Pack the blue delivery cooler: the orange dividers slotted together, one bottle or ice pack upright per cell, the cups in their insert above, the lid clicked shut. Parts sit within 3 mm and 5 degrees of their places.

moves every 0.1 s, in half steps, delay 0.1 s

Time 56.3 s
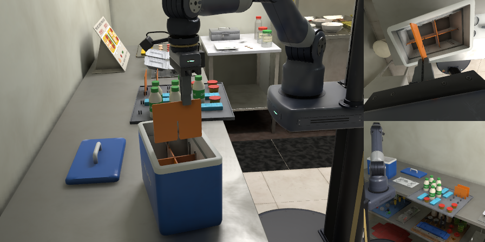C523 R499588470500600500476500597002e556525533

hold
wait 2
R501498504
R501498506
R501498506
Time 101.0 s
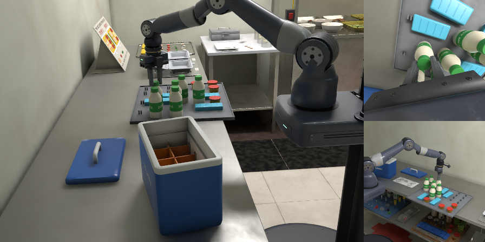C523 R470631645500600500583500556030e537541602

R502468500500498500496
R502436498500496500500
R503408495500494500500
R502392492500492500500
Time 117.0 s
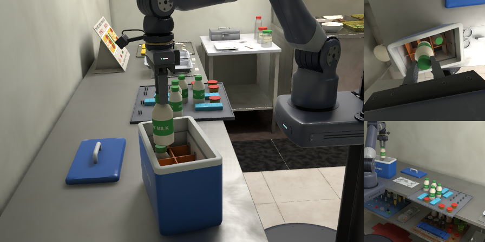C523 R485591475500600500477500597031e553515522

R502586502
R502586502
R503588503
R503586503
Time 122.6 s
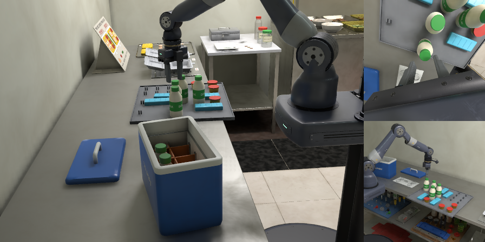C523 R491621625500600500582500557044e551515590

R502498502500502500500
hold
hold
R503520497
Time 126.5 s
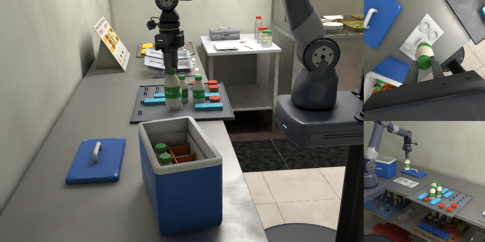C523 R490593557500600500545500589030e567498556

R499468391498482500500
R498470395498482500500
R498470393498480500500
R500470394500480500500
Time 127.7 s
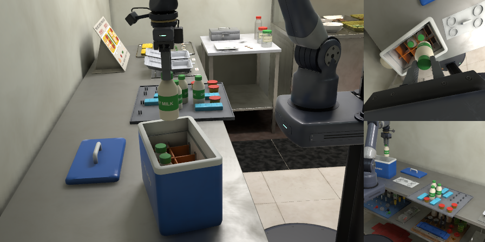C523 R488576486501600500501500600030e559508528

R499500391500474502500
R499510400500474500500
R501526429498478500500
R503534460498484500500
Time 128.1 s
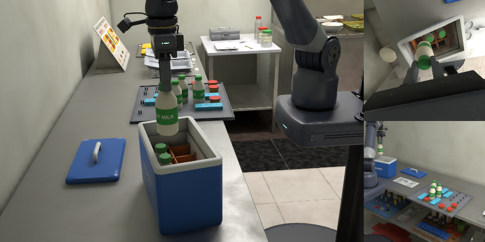C523 R488578463501600500482500598030e553519515

R503522486
R501506496500498502500
hold
hold
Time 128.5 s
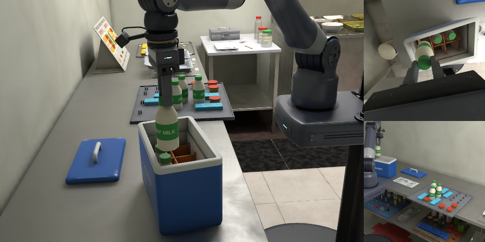C523 R487582459500600500477500597030e553521514

hold
hold
R503496505
R503496507
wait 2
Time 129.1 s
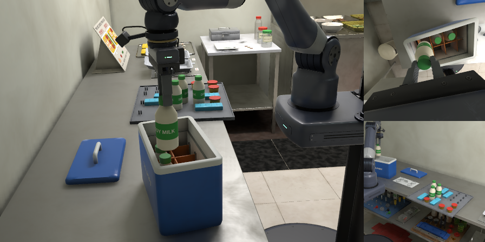C523 R488582460500600500477500597030e553520514

hold
R505526505
R506556509
R505576507
R503582505
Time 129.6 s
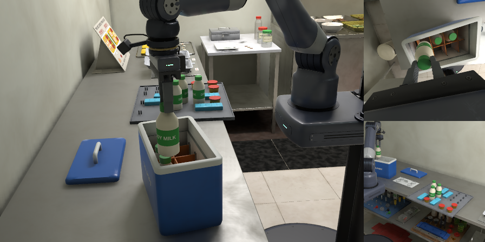C523 R488590461500600500477500597030e553520514

R502588502
R502588500
R502588500
R503586503
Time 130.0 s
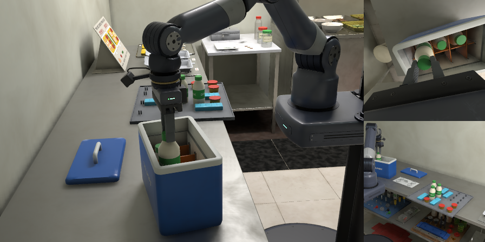C523 R488610461500600500477500597030e550525511

R502570502
R502554502
R502536502
R503528503
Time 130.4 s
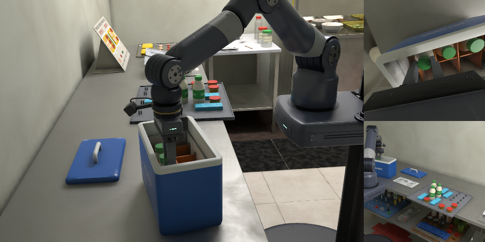C523 R488625461500600500477500597030e547530509

R503514503
hold
hold
R502498500500500500514
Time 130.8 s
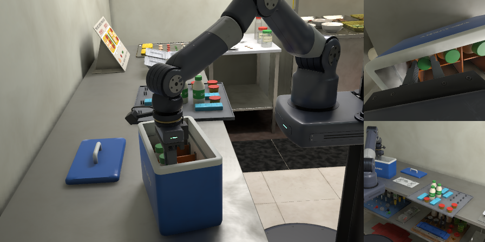C523 R488628461500600500477500597030e547531509

hold
hold
R502498502
R502484502
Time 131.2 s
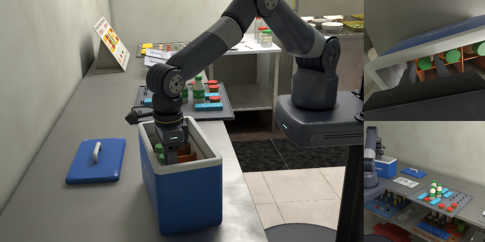C523 R488628461500600500477500597044e547531509

R502458502
R502434502
R502422502
R501430523500506500500
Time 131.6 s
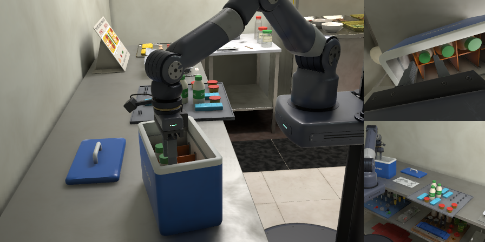C523 R488616461500600500477500597044e549526511

R502444560500516500500
R503464591500524500500
R504480607500526500500
R502492613500524498500
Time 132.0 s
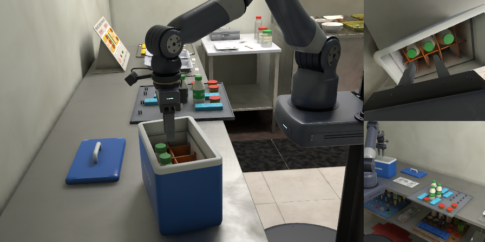C523 R488608477500600500492500600044e553516521

R502496615500520498500
R502498615500520500500
R502500615500520500500
R502502615502520500500
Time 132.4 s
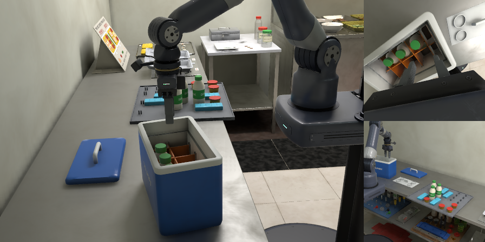C523 R489608502501600499508501600044e556508534

R502504617502520500500
R502504615500518500500
R502504613500518500500
R502504613502518500500
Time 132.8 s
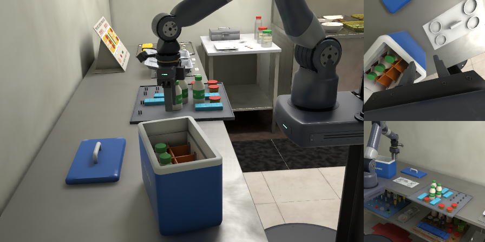C523 R489609526500600499522501598044e558504545

R504506613502518500500
R502508615500518500500
R502508615500518500500
R502508613502518500500
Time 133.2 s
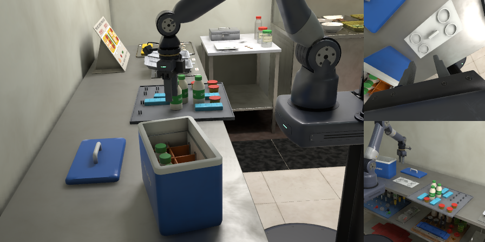C523 R489611551500600499535501594044e558503555

R502508613502518500500
R502508615502518500500
R502508615502518500500
R502508613500518500500
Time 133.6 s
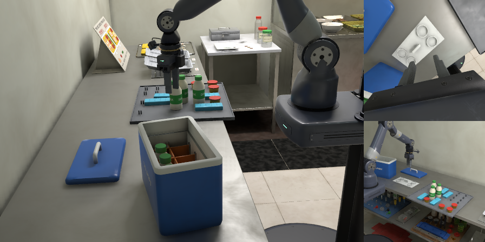C523 R489613575500600500547500588044e557504565

R502508613500518500500
R502508613502518500500
R503510611502518500500
R502510613500520500500
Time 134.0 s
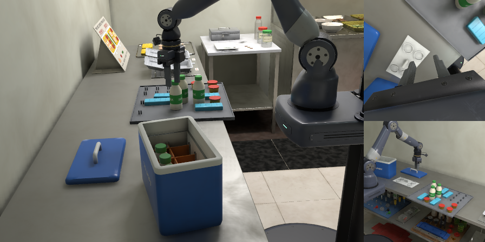C523 R490615599500600500559500581044e555507576

R503510611500520500500
R503510611502520500500
R502510613502520500500
R503512611502522498500
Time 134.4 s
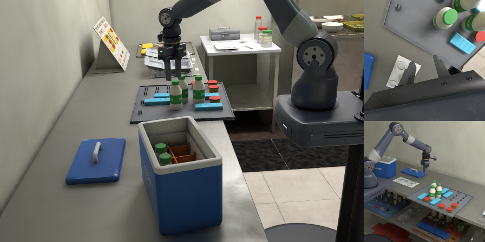C523 R490617624500600499570500571044e552514588

R503514609502522500500
R504514597500522500500
R503514570500520500500
R501512541502516500500
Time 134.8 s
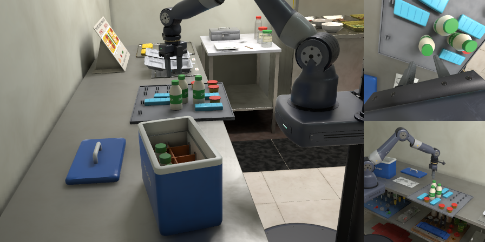C523 R490621644501600499581500559044e550522599

R501504515
R502498502
hold
hold
hold
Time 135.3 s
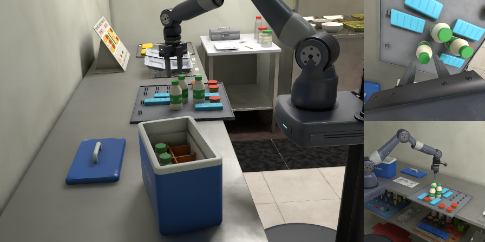C523 R490621646501600500583500556044e550523601

hold
R501498494
hold
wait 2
R503518495
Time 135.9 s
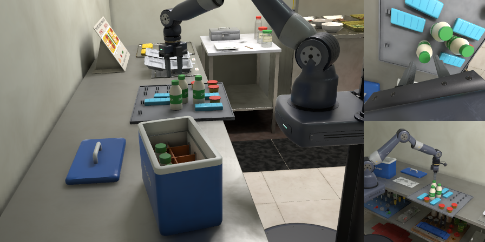C523 R490621646501600500583500556044e550523600

R504538493
R501544494
R503536497
R502520498
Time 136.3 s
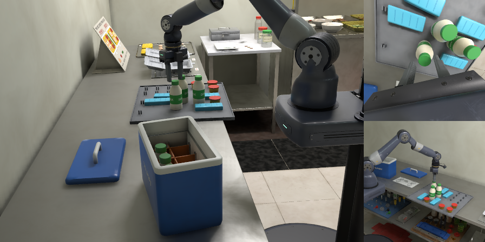C523 R491629645501600500583500556044e548526601

R502504500
hold
hold
R502498498500500500483
hold
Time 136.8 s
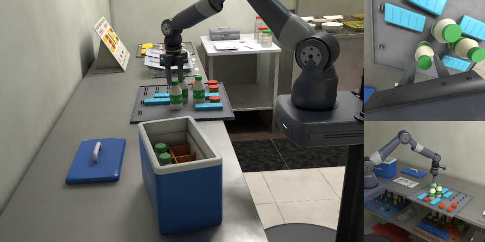C523 R491631645501600500583500556044e547526602

hold
hold
R500494498
R501470494500496502500
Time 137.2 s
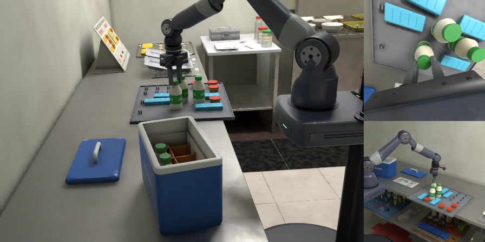C523 R491630645501600500583500556030e547526601

R501442484500492502496
R503426458500484500500
R505426429500478500500
R504432413500476500500
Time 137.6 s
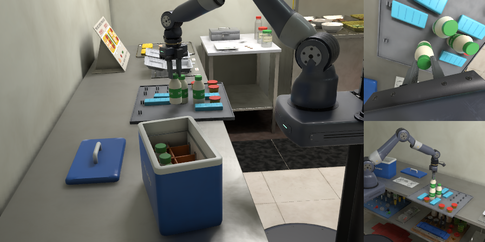C523 R491619638500600500577500563030e552517594

R506442405500478500500
R505452401500478500500
R505456399500478500500
R506458397498478500500
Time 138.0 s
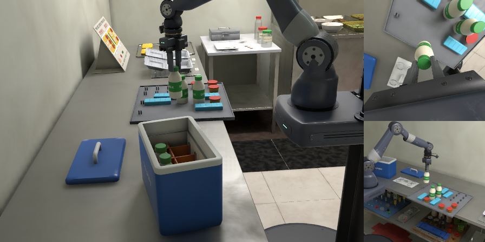C523 R492607618500600500565500576030e558507581

R506460397498478500500
R506464395500478500500
R504466395500478500500
R504466395500480500500
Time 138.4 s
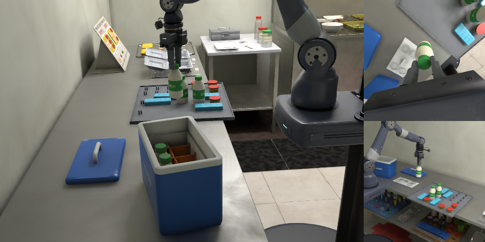C523 R492600595500600500552500585030e564501570

R504468395498480500500
R507470393498480500500
R506470395500480500500
R507470393500478500500
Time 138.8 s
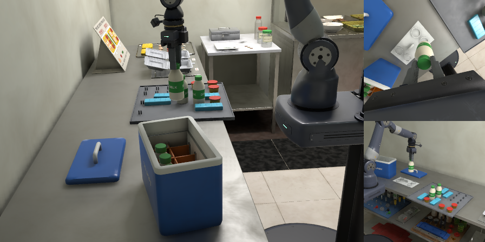C523 R493593572500600500539500592030e569497561

R507472393498478500500
R504472395498480502500
R505472393500480502500
R505474393500478500500
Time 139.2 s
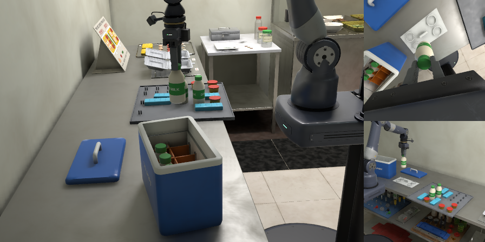C523 R494587549500600500524500597030e572496554

R505474393498478500500
R506476397498478500500
R506476395500478500500
R505480393500476500500
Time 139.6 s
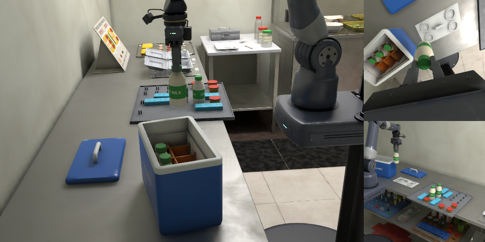C523 R495582526500600500507500600030e572497547

R505482393498476500500
R506486395498474502500
R507494399498474502500
R505506421500476500500
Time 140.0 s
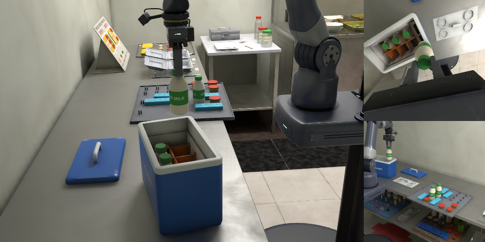C523 R496579502500600500488500599030e569500538

R503514449500480500500
R503510478
R503502497
hold
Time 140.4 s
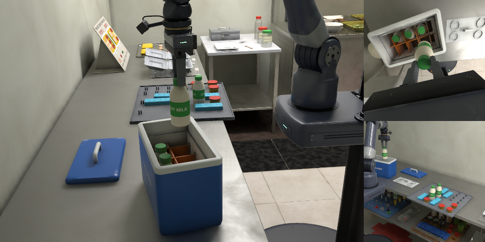C523 R496582492500600500477500597030e567502534

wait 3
R501496504
R501496506
hold
hold
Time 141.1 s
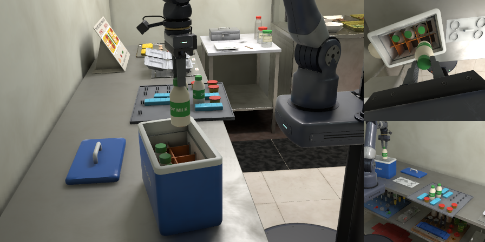C523 R496582493500600500477500597030e567502535

hold
R505526507
R504556511
R502576509
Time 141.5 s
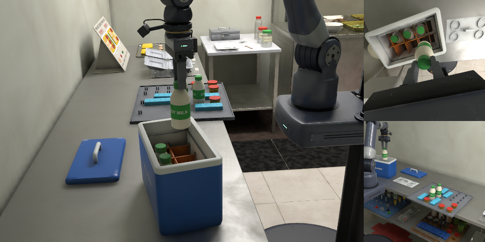C523 R496588494500600500477500597030e566502534

R501586504
R502590502
R503588503
R504588501
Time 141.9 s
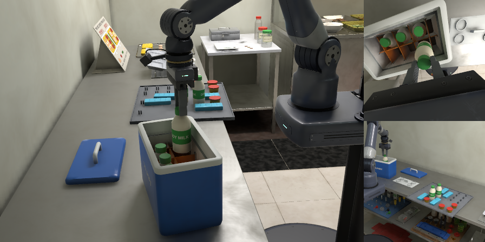C523 R496608494500600500477500597030e560506531

R502584500
R502570502
R502556502
R502538502
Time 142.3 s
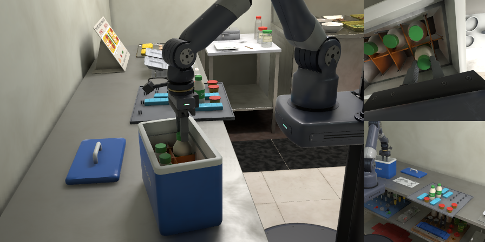C523 R496624494500600500477500597030e554512527

R503528503
R503514503
hold
hold
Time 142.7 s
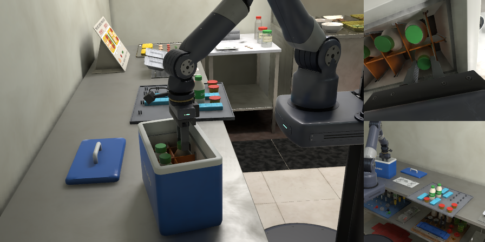C523 R497628494500600500477500597030e552514526

R502498502500500500514
hold
hold
hold
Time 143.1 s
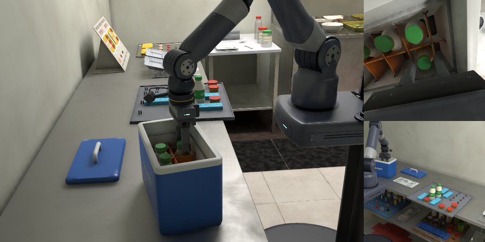C523 R497628494500600500477500597044e552514526

R502484502
R502458502
R502436502
R502426502
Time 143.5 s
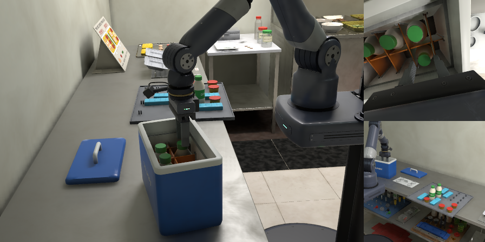C523 R497620494500600500477500597044e555511528

R502430521500506500500
R500446555500518500500
R500466588500528500500
R502482605500528500500
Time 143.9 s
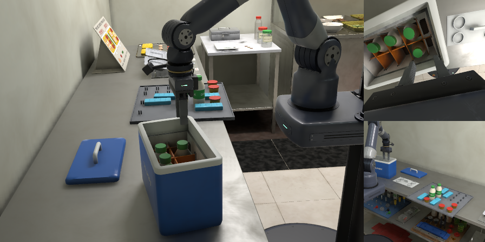C523 R496609505500600500489500599044e561504536

R502492613500526500500
R502496613500526500500
R500500613500524500500
R500502613500522500500
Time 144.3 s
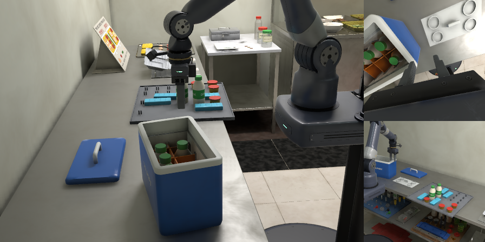C523 R497608528500600499508501600044e564501546

R500504613500522500500
R502504613502522498500
R502506613502522498500
R502506615502522500500
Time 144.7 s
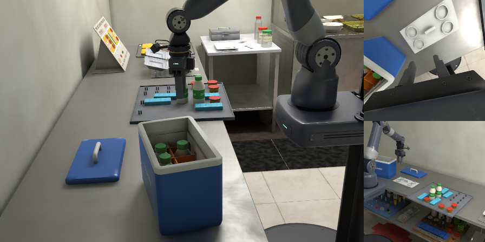C523 R497609552501600499524500597044e564500556

R500506615502522500500
R501508611500520500500
R501508611500520500500
R500508613502520500500
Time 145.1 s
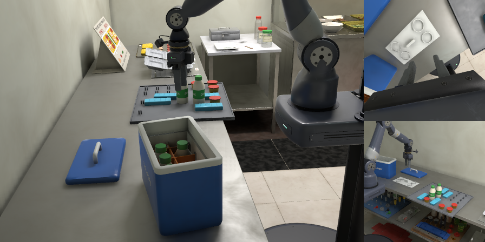C523 R497611577500600499539501592044e563501565

R501510611502520500500
R500510613502522500500
R502510613502522500500
R503508611502522500500
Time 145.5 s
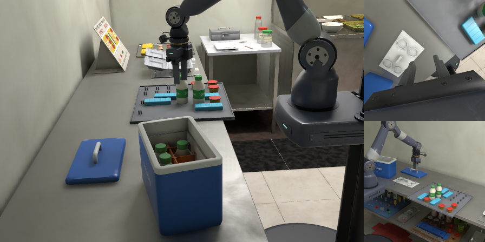C523 R497613601500600500553500585044e560504576

R503508611500522500500
R501510611500522500500
R501510609502522500500
R501510609502522500500
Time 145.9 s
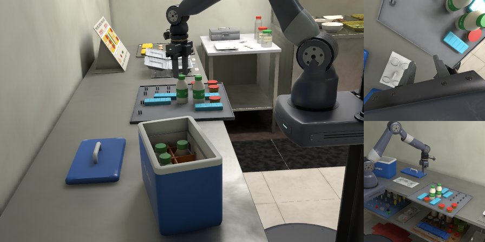C523 R497616625500600499567500575044e557510588

R501510611502522500500
R503512609500522500500
R503514611500526500500
R501514609502528500500
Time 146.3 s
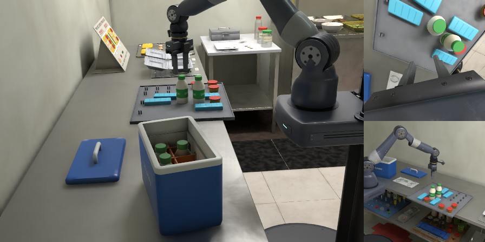C523 R497618649500600499579500562044e554520601

R501516592502526500500
R503514564502522500500
R503510535502514500500
R501504515
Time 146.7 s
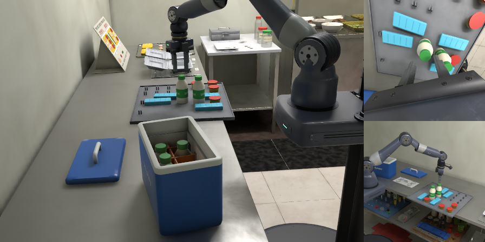C523 R497622664500600500588500548044e552529610

R500500502500502500500
hold
hold
R504516493
